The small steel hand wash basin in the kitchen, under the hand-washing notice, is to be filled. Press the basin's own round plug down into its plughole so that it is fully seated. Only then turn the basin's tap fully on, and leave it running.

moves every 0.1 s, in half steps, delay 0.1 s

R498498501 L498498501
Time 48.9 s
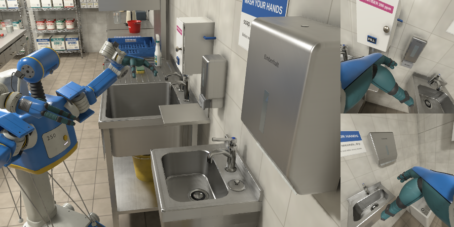C526 R415611471571555544561485422096t515488623i521606624m504606625e332664456 L469622603546551427417495444096t515512623i521394624m504394625e423643692

Rm500498500
Ri498500500m500481499
Ri496500500m500456485
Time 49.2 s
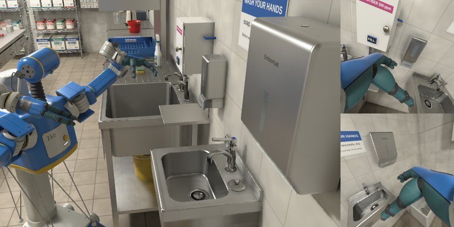C526 R416611471571555544561485422096t515488623i521606624m504605625e332664456 L469622603546551427417495444096t515512623i521394624m504394625e423643692

R497496502i495500500m501444462
Ri496500500m502456456
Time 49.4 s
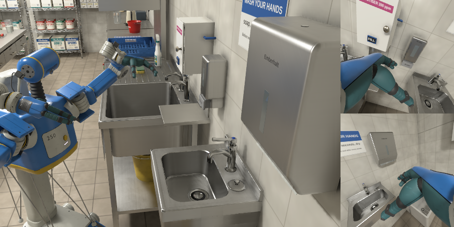C526 R416612471571555544561485422087t515488623i519605624m504575619e332664456 L469622603546551427417495444096t515512623i521394624m504394625e423643692

Rm502480467
Rm501495485
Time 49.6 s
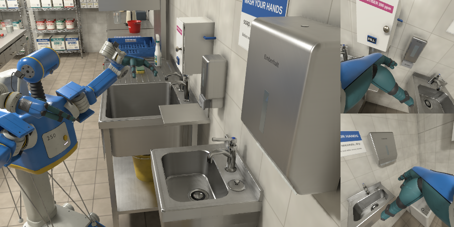C526 R415611471570555544561485422072t515488623i516605624m505546587e331664456 L469622603546551427417495444096t515512623i521394624m504394625e423643692

Rm501498493
Rm500500495
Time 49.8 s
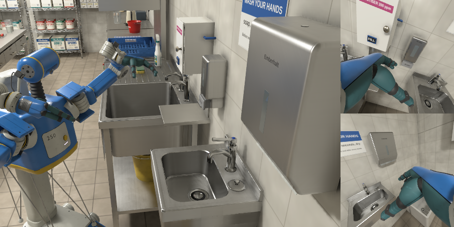C526 R415611471571555544561485422072t515488623i516605624m506544579e331664456 L469622603546551427417495444096t515512623i521394624m504394625e423643692

R498494501m500500496 L497494502
R498486501e500490500 L497486502e500490500
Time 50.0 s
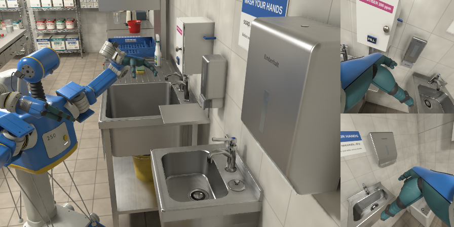C526 R415611471571555544561485422071t515488623i516605624m506543576e331664456 L469622603546551427417495444096t515512623i521394624m504394625e423643692

R498476501e500478500 L498474501e500478500
R498464504e500468500 L498464501e500466500
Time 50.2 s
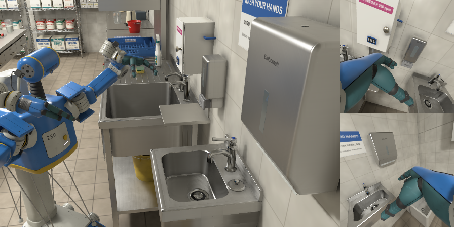C526 R416610471570555544561485422072t515488623i516605624m506544574e332663456 L469620603546551427417495444096t515512623i521394624m504394625e423642692

R498454504e503458501 L497454502e503460498
R497444502e506450501 L497446502e507456496
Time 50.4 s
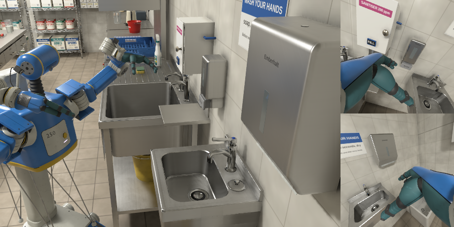C526 R415606471571555544561485422072t515488623i516605624m506544574e332660456 L469616603546551427417495444096t515512623i521394624m504394625e423639692

R498446501e503450501 L499446503e505454497
R498448501e503452501 L499448503e502452499
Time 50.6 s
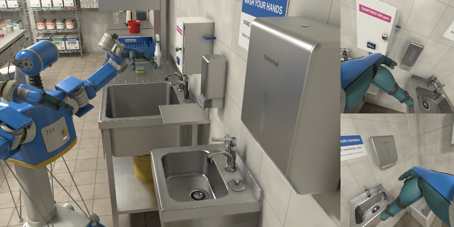C526 R415600471571555544561485422072t515488623i516605624m506544574e332655456 L469611603546551427417495444096t515512623i521394624m504394625e424634692

R498450501e500452500 L498448501e502452499
R497448502e500452500 L497450502e502454499
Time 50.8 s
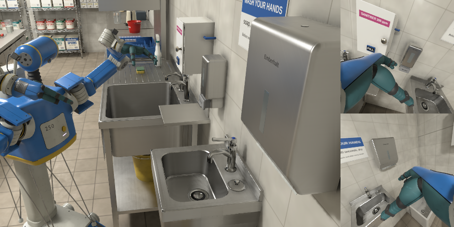C526 R416596471570555544561485422072t515488623i516605624m506544574e332650456 L470606603546551427417495444096t515512623i521394624m504394625e424630691

R497450502e500454500 L497450502e502454499
R498452501e502456499 L498452501e500454500
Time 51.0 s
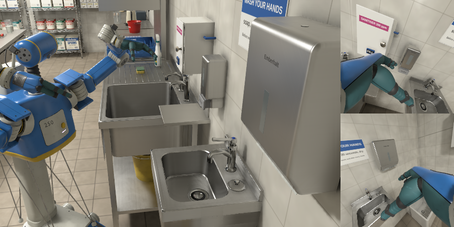C526 R415591471571555544561485422072t515488623i516605624m506544574e332644456 L469601603546551427417495444096t515512623i521394624m504394625e424625691

R498452501e503454501 L498450501e502454499
R498454501e500456500 L498454501e500456500
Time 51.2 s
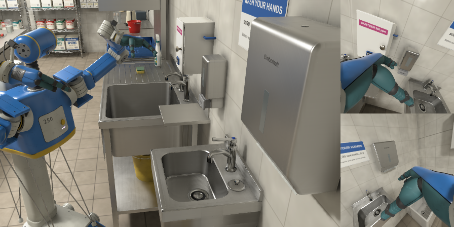C526 R415586471571555544561485422072t515488623i516605624m506544574e332640456 L469596603546551427417495444096t515512623i521394624m504394625e424620691

R498456501e500458500 L498456504e498458501
R497454502e500458500 L497456502e500458500
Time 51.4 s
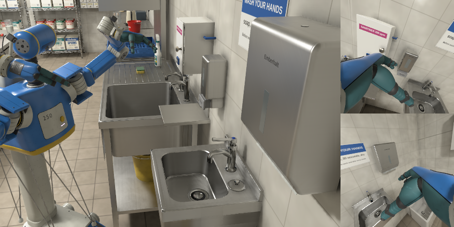C526 R416582471570555544561485422072t515488623i516605624m506544574e332635456 L469592603546551427417495444096t515512623i521394624m504394625e424615691

R497456502e500460500 L497458502e500458500
R497454502e500458500 L498456501e502458499
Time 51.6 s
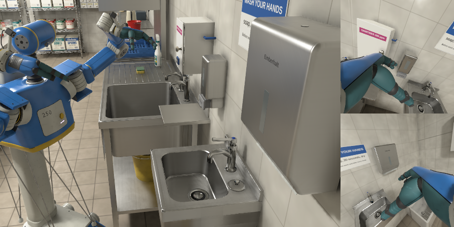C526 R415579471570555544561485422072t515488623i516605624m506544574e332631456 L469589603546551427417495444096t515512623i521394624m504394625e424611691

R498458501e502460499 L499458503e502460499
R499454503e502458499 L498454501e502458499
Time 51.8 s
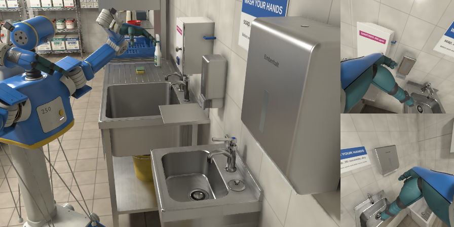C526 R415573471571555544561485422072t515488623i516605624m506544574e332627456 L469583603546551427417495444096t515512623i521394624m504394625e424607691

R499454503e502458499 L498454501e500456500
R497454502e500458500 L497454502e500456500
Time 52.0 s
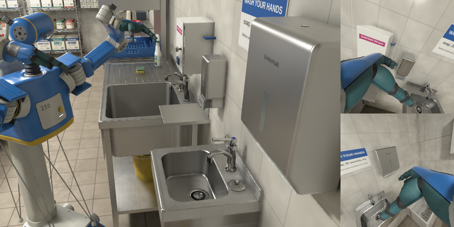C526 R416569471570555544561485422072t515488623i516605624m506544574e332623456 L469579603546551427417495444096t515512623i521394624m504394625e424603691

R497454502e500458500 L497454502e500458500
R497458502e500460500 L497456502e500460500
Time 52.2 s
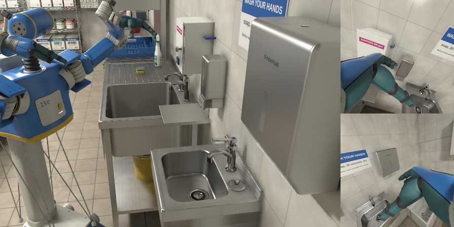C526 R415565471571555544561485422072t515488623i516605624m506544574e332618456 L469575603546551427417495444096t515512623i521394624m504394625e424598691

R498466501e499468498 L498466501e498462504
R498478501e496478498 L498478501e495470508
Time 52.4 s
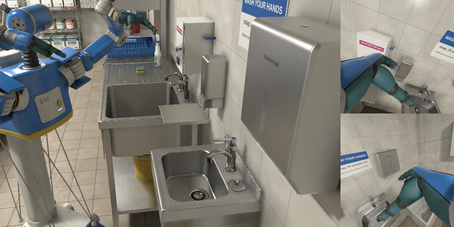C526 R415561471570555544561485422072t515488623i516605624m506544574e332614456 L469571603546551427417495444096t515512623i521394624m504394625e424594691

Le498484504
hold
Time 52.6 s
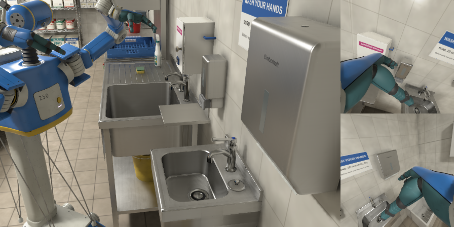C526 R416559471570555544561485422072t515488623i516605624m506544574e332612456 L469569603546551427417495444096t515512623i521394624m504394625e423591692

hold
hold
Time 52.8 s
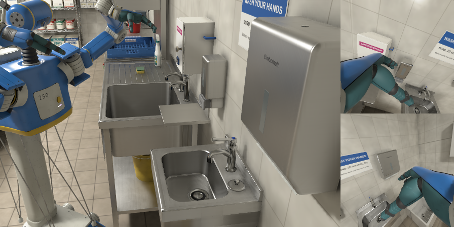C526 R415559471571555544561485422072t515488623i516605624m506544574e331612456 L469569603546551427417495444096t515512623i521394624m504394625e423590692

hold
hold
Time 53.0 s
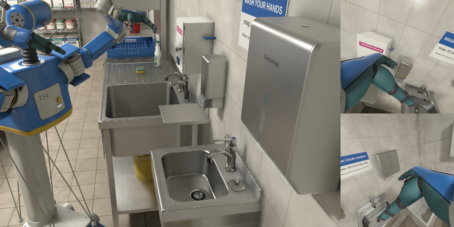C526 R416559471570555544561485422072t515488623i516605624m506544574e331611456 L470569603546551427417495444096t515512623i521394624m504394625e423590692

B504499500
B513496500
B525492500
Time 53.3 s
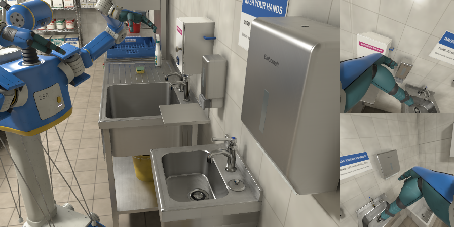C526 R416559471571555544561485422072t515488623i516605624m506544574e332611456 L469569603546551427417495444096t515512623i521394624m504394625e423590692

B537487500
B547484500
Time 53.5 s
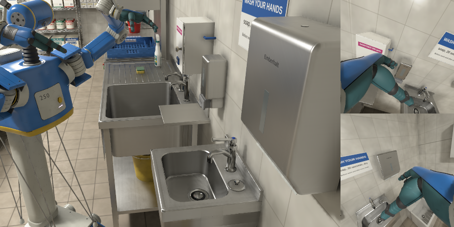C526 R418558469571555544561484422072t515488623i516605624m506544574e335611453 L472568601546550427417495444096t515512623i521394624m504394625e427590689

B555481500
B561480500
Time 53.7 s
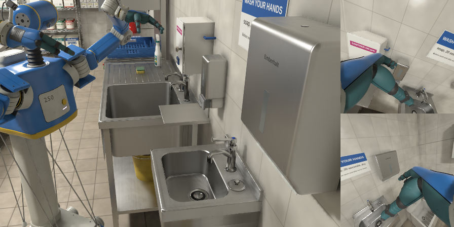C526 R426558462571555544561485422072t515488623i516605624m506544574e342611446 L480569594546551427417495444096t515512623i521394624m504394625e434590682

B562479500
B560480500
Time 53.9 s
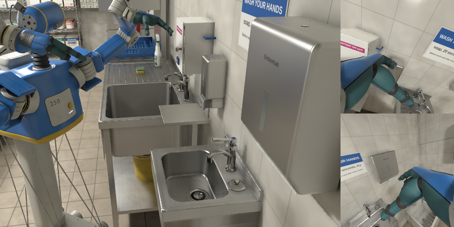C526 R437559451571555544561485422072t515488623i516605624m506544574e352611436 L491569583546551427417495444096t515512623i521394624m504394625e444590672

R491492508 B558481499
B551484499
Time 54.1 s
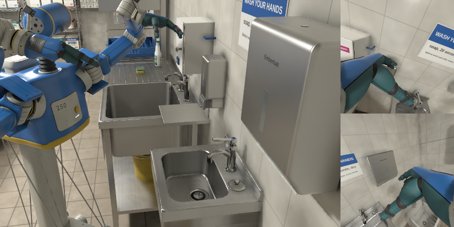C526 R447559441570555545561486422072t515488623i516605624m506544574e362611427 L501569573546551427417495444096t515512623i521394624m504394625e454590663

B541487500
B529490500
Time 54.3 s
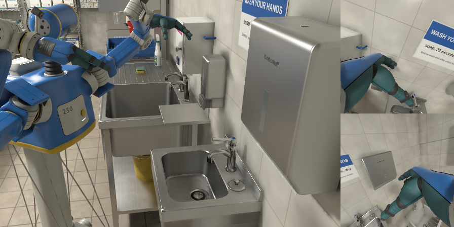C526 R455559433571555544561486422072t515488623i516605624m506544574e371611419 L509569564546551427417495444096t515512623i521394624m504394625e463590655

B517494500
hold
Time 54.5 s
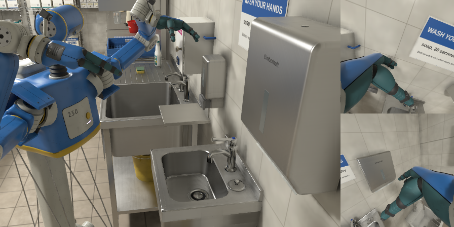C526 R461560427570555545561486422072t515488623i516605624m506544574e376611414 L515570558546552428417495444096t515512623i521394624m504394625e468590650

hold
hold
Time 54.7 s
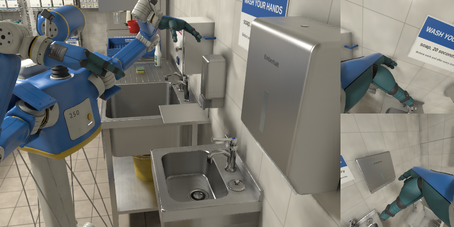C526 R462560426570555545561486422072t515488623i516605624m506544574e377611412 L516569557546552428417495444096t515512623i521394624m504394625e469590649

hold
hold
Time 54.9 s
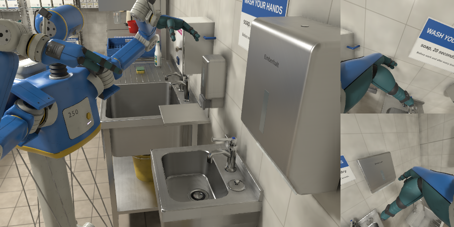C526 R460558428571555544561485422072t515488623i516605624m506544574e377611413 L514569560546551427417495444096t515512623i521394624m504394625e469590649

hold
hold
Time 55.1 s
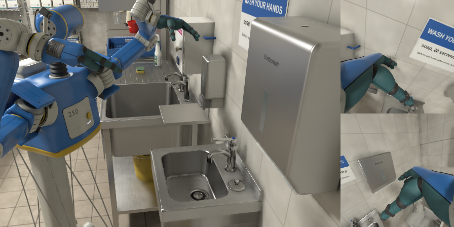C526 R461559428571555544561485422072t515488623i516605624m506544574e377611413 L515569560546551427417495444096t515512623i521394624m504394625e469590649

hold
hold
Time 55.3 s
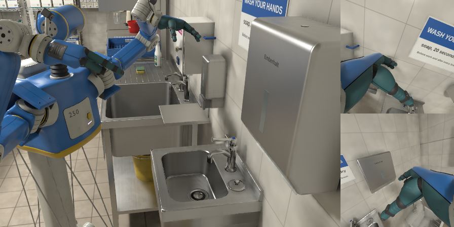C526 R462559427570555544561485422072t515488623i516605624m506544574e377611413 L516569559546551427417495444096t515512623i521394624m504394625e469590649

hold
hold
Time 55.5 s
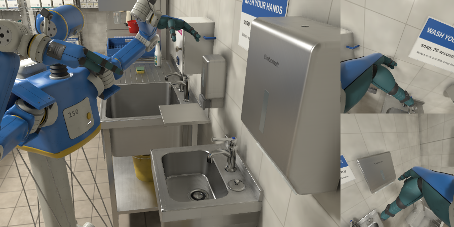C526 R461559427571555544561485422072t515488623i516605624m506544574e377611413 L515569559546551427417495444096t515512623i521394624m504394625e469590649

R515516509499498503500t500509501i500486501
R532536518496496505500t500512501i500483501
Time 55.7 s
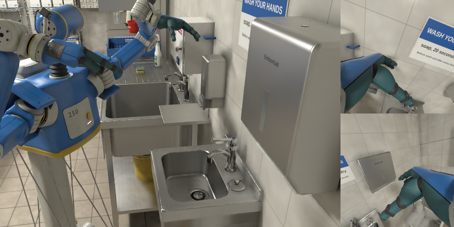C526 R461559427571555544561485422072t515488623i516605624m506544574e377611413 L515569559546551427417495444096t515512623i521394624m504394625e469590649

R550558528495494508500t500514501i500485501
R562568535494494509500t500512500i500487500
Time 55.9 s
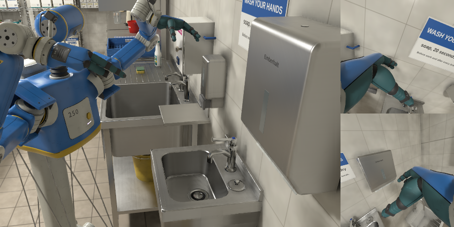C526 R464562429569557545562485423059t515495624i516594625m506544574e378613413 L515569559546551427417495444096t515512623i521394624m504394625e469590649

R568576538492494510500t500513500i500487500
R567576539492494510500t500513500
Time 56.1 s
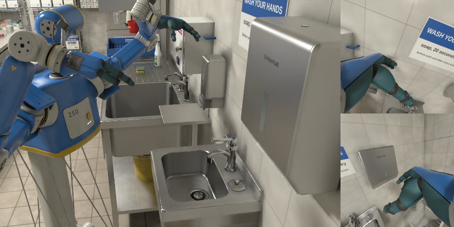C526 R468567431567559545563486424050t515501624i516589625m506544574e381615413 L515569559546551427417495444096t515512623i521394624m504394625e469590649

R567578539492494510500t500512500
R567576539492492510500t500503500i500497500
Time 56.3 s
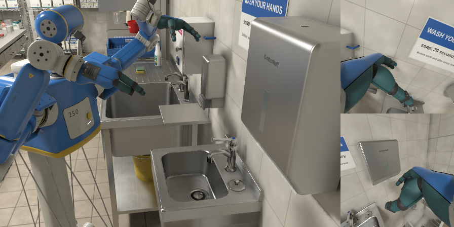C526 R477578436563563544566486426036t515510624i516578625m506544574e384618413 L515569559546551427417495444096t515512623i521394624m504394625e469590649

R567576539493492511500t501510499i501488498m500500498
R565574537495494510500t500501500i500498500m500499500
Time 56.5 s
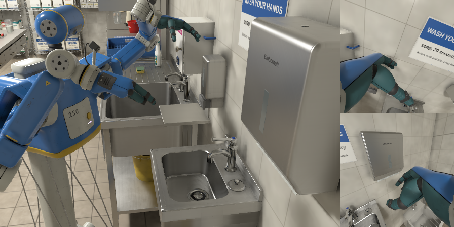C526 R484586439560567544568486428030t515515624i516577625m506544574e388621413 L515569559546551427417495444096t515512623i521394624m504394625e469590649

R567576536494494509500t500511499i500490499m500500498
R567576536492494510500t500498500i499506501m500500501
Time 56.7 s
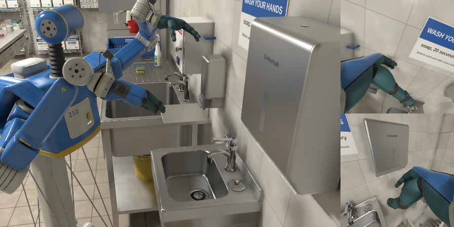C526 R489592442557570544570487430024t516518624i516571624m506544573e392623414 L515569559546551427417495444096t515512623i521394624m504394625e469590649

R567578536492492510500
R567578539492494510500
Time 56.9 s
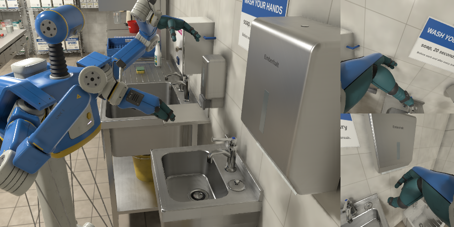C526 R498602447553573544573488432019t515522624i516569625m506543573e397626416 L515569559546551427417495444096t515512623i521394624m504394625e469590649

R565576537494494509500
R567576539492494510500
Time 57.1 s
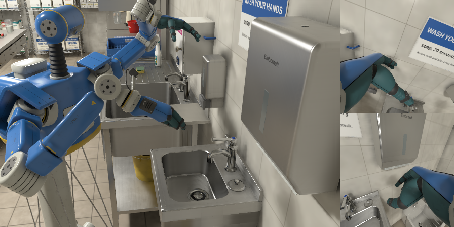C526 R504610450549576543575489434026t516518624i515575625m506544574e402629418 L515569559546551427417495444096t515512623i521394624m504394625e469590649

R565576537492492510500i500501500
R565576537492492510500
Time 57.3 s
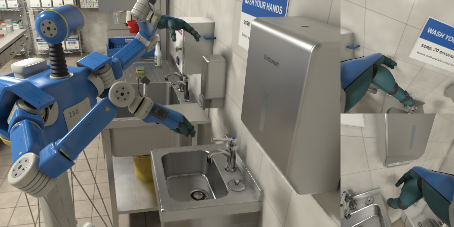C526 R511619454545579542576490436027t516517624i515576625m506544574e408631420 L515569559546551427417495444096t515512623i521394624m504394625e469590649

R566576534494494509500
R567576536494494509500
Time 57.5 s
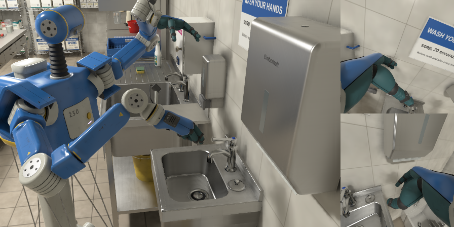C526 R518627458541582541579492439027t516517624i515576625m506544574e413633423 L515569559546551427417495444096t515512623i521394624m504394625e469590649

R567578536492494510500
R565578537492494510500
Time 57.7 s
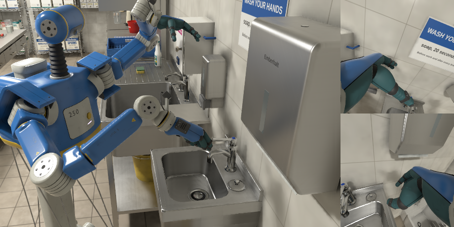C526 R525635461537584540580493441028t516517624i515576625m506544574e418635427 L515569559546551427417495444096t515512623i521394624m504394625e469590649

R565576537492494510500
R567576536494494509500
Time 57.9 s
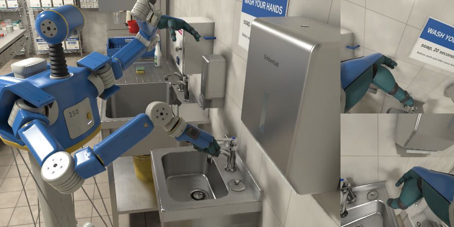C526 R532643465533586538582494443028t516517624i515576625m506544574e424637432 L515569559546551427417495444096t515512623i521394624m504394625e469590649

R567578536494494509500e555506558
R564576535494494509500e554498561
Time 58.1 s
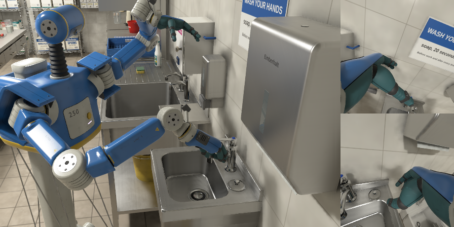C526 R539651469529588537583496445028t516517624i515576625m506544574e429638437 L515569559546551427417495444096t515512623i521394624m504394625e469590649

R562572535492494510500e555498569
R559568534493494507500e554500575
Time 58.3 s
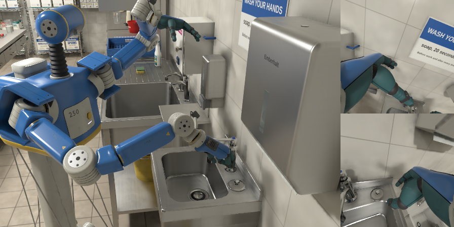C526 R545660472525590536585498447028t516517624i515576625m506544574e435638443 L515569559546551427417495444096t515512623i521394624m504394625e469590649

R546552525494496506500
R531534516497498502500
